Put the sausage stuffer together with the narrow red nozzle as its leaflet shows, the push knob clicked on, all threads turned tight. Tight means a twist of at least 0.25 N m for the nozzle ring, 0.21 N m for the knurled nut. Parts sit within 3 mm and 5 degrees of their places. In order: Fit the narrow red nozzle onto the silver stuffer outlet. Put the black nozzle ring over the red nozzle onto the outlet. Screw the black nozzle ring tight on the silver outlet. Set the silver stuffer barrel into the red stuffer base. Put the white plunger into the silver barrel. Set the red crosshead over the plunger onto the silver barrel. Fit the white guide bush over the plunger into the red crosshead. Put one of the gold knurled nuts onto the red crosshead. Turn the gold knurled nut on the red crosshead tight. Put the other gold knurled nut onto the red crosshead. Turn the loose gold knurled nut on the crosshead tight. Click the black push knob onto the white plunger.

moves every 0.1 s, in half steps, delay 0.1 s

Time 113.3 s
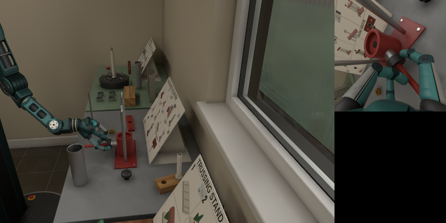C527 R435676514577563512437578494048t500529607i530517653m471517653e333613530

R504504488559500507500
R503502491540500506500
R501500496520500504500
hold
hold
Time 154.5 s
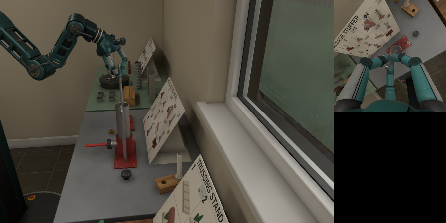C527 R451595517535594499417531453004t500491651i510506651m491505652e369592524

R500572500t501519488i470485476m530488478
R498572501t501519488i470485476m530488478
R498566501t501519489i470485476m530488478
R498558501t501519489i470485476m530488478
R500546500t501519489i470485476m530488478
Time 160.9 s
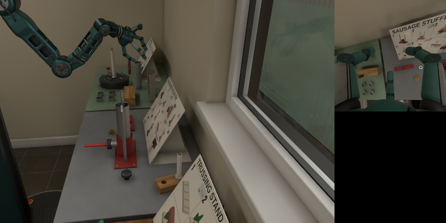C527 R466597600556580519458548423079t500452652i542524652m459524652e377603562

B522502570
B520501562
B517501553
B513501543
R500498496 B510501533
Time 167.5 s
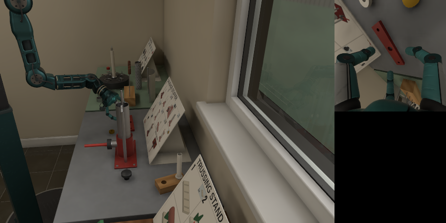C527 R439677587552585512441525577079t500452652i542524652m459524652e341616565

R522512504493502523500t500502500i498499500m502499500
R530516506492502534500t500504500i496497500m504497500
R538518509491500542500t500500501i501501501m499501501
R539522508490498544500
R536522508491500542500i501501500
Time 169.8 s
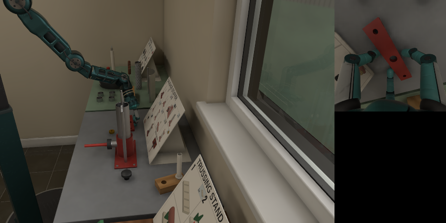C527 R450691589500600500435500576056t500465653i533519652m468519653e385602582

Rt500501500i496498500m505497500
Ri496498500m505497500
Ri499500500m505497500
Rm505497500
Rm505497500
R498502499m506497500
Rm506497500
Rm506496499
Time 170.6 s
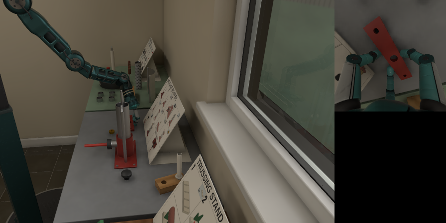C527 R451691590500600500434500576049t500467653i531518653m474515653e385602582

Rt500502499m503498498
Rt500507498i492495498m509495496
Rt500512496i485492495m514492493
Rt500513495i482489493m518490492
hold
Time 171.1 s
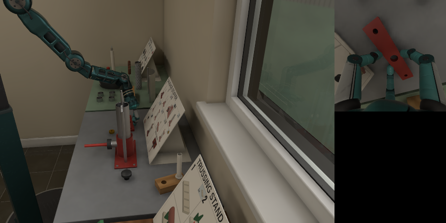C527 R450692589500600500435500576042t500472651i530518652m479512652e385602582

Rt500508497
R500500500
R500494500
R500486500
R504468495502500496500m512493494
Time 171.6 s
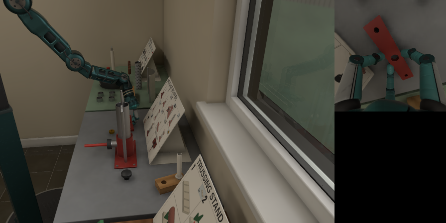C527 R450692589500600500435500576037t500477650i531518652m482511651e385602582

R507452490502500492500
R511436481502500486500
R515424474503502479500
R521414466503502475500
R524410460503502470500
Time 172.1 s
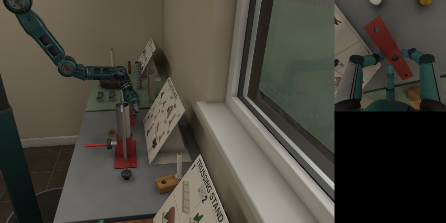C527 R453678586509600502435505576036t500478649i532518653m482510651e375608577

R525406459504502469500
R524406456502502468500
R524404454500502467500
R524406451498502468500
R522406451498502472500
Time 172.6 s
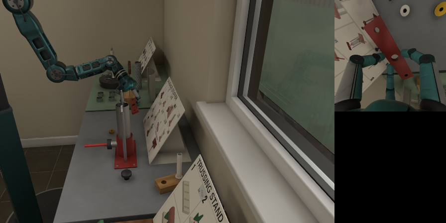C527 R460654575536593504440520577036t500478649i532518653m482510651e365613571

R520408450495502478500
R519410447494504484500
R517410442494504490500
R514410438494504495500
R511414436492504498500
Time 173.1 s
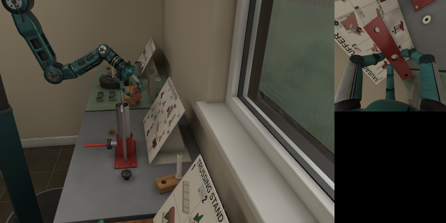C527 R465631561552585499447533578036t500478649i532518653m482510651e365613568

R506420432491506500500
R501428429492506503500
R494436426493506505500
R486444422493506510500
R480458422496504522500
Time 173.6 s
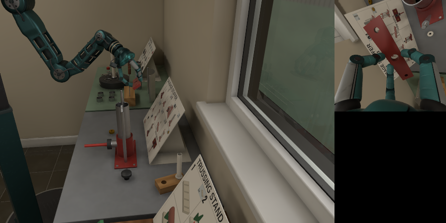C527 R467612545552585492449538577036t500478649i532518653m482510651e376609563

R478470422501504534500
R473486427507504541500
R471498432510504547500
R470506443511502545500
R473508454512502539500
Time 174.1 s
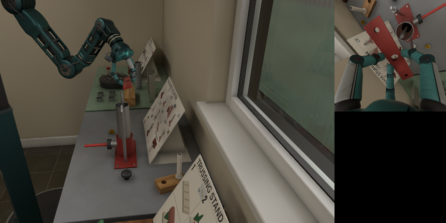C527 R459605524524597493443520580036t500478649i532518653m482510651e390599553

R477508469510502529500
R485504481507502519500
R493502492503500508500
hold
hold
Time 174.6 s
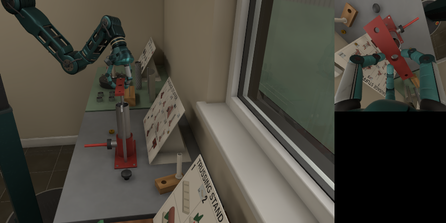C527 R454607516501600500442500581036t500478649i532518653m482510651e396593546

hold
hold
R500502500498500504500
R502508501499498506500
R504514502499498506500
R503520504499498506500
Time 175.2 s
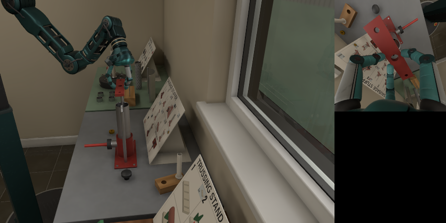C527 R454608516498600499441500581036t500478649i532518653m482510651e397593546

R503522504
R501522503
R500520500
R498520499
R498520499
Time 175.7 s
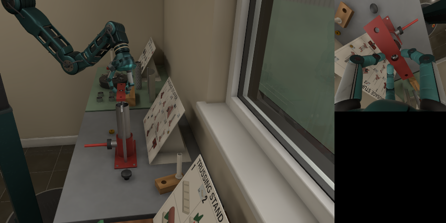C527 R455613517495600499441498581036t500478649i532518653m482510651e395594547

R499520502
R499520502
R499518502
R500514500
R500508500
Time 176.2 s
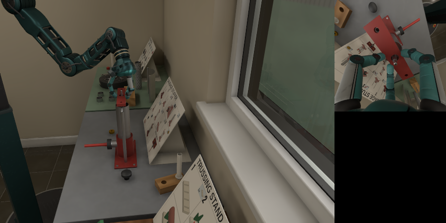C527 R454619517496600499441498581036t500478649i532518653m482510651e393596548

hold
hold
hold
R498504499
R498508499
R500516500
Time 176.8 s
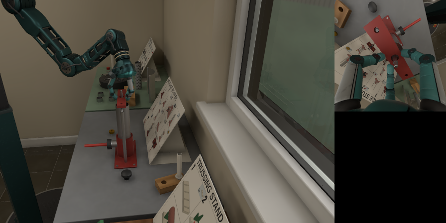C527 R455621517496600499441498580036t500478649i532518653m482510651e392597548

R500520500
R499522502
R499518502
R499512502
R500506500
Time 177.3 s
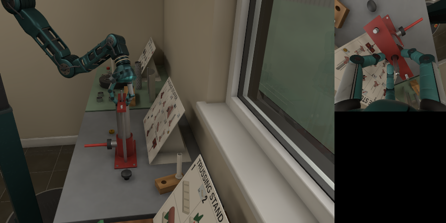C527 R455626517496600499441498581036t500478649i532518653m482510651e391598549

R500502500
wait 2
R500502500t500502499i482490494m509495495
Rt500494501i490494497m499501499
Rt500485503i500500499m487508502
Rt500483503i503502500m483510502
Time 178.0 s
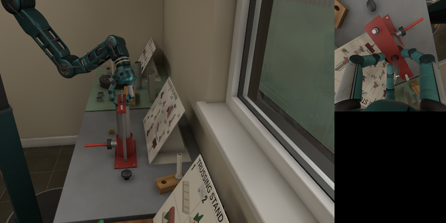C527 R454627517496600499441498581037t500477649i532518653m482510650e390599549

Rt500485502i504502500m483510502
Rt500494501m491505501
R500500500m497502500
Rt500501500
Rm501500500
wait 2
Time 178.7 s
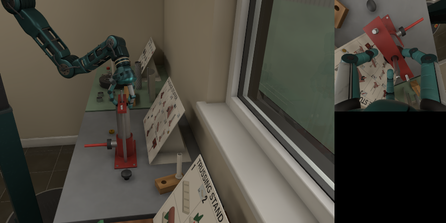C527 R455627517496600499441498580064t500459653i534520652m465520652e390599549

R500492500
R500482500
R500468500
R500456500
R500442500
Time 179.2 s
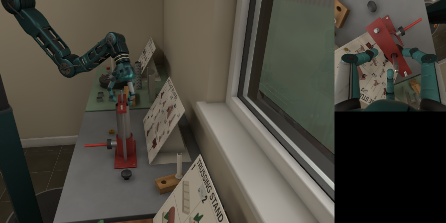C527 R454624517496600499441498581064t500459653i535520652m465520653e391598549

R497436501499500497500
R490440506497502492500
R482450514495504487500
R471468524493506477500
R460482532492510467500
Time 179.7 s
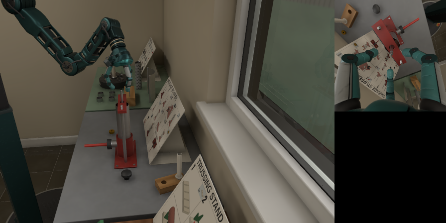C527 R452608518503600496442505582064t500459653i535520652m465520653e394595548

R450500540489512459500
R443512544489514455500
R442526545492514456500
R445536545496512458500
R450552544499510466500
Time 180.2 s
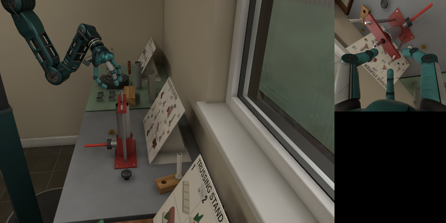C527 R440610529539591486459531586064t500459653i535520652m465520653e371610559

R454566544501510474500
R461578543505508485500
R467586542508506493500
R477592538508504497500
R485594535507502499500
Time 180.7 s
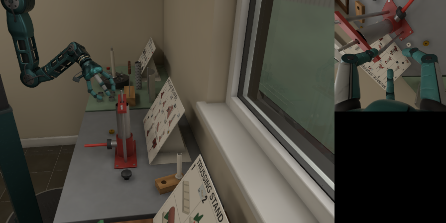C527 R430628540553584485471534589064t500459653i535520652m465520653e338616565

R493594532506500501500
R500594531505498503500
R508596530505498504500
R516596532504496506500
R525592530502494505500
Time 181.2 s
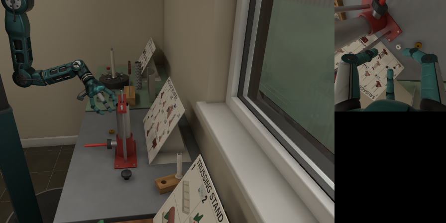C527 R430653548551585489470530591064t500459653i535520652m465520653e329615563

R532588531503492504500
R534578526502492501500
R533564523503492499500
R527544518504494497500
R519526511502494496500
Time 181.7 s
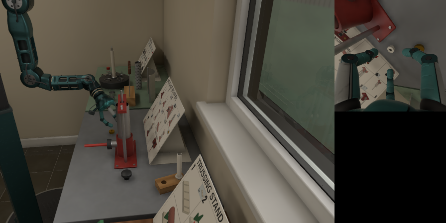C527 R437672554550586493464528589064t500459653i535520652m465520653e337616564

R509512504
hold
R500500500
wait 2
R503502499502500505500t500506500i495497500m505497500
R507504499502500510500t500512500i490494500m510494500
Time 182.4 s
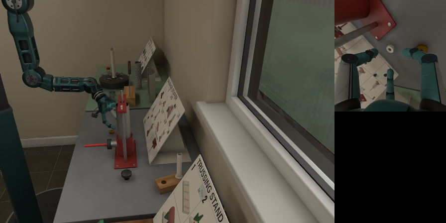C527 R440676556552585495462528588064t500459653i535520652m465520653e340616564

R516508499501500521500t500503499i497498499m503498499
R523514498501502530500t500507498i491495497m509495497
R532516498503500539500t500503500i497498500m503498500
R532520498505500545500t500503500i497498500m503498500
R532522498505500545500t500506498i493496498m508496498
